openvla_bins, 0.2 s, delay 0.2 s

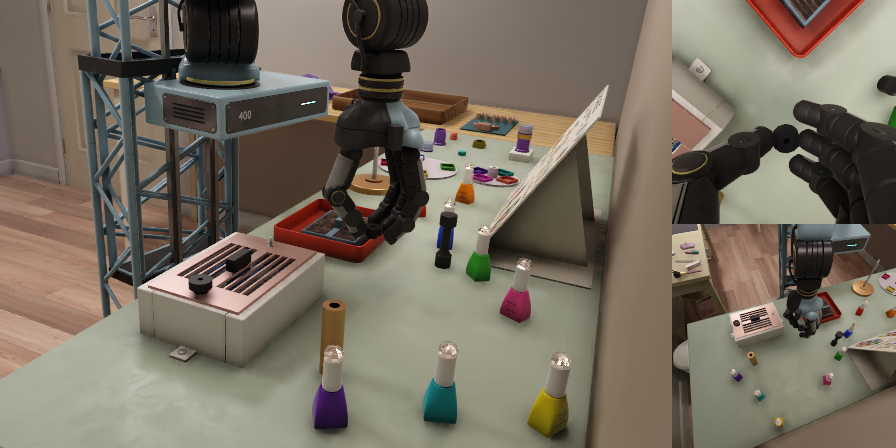R 51 -3 853, -4 93 36, 95 -8 31, 22, tips 0 -21 175, 30 17 177, 0 24 178, -30 17 177. Camera 407, 6 -93 -36

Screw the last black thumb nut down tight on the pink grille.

111 121 122 131 68 105 11 128 128 128 128 128 128 128 128 128 128 128 128
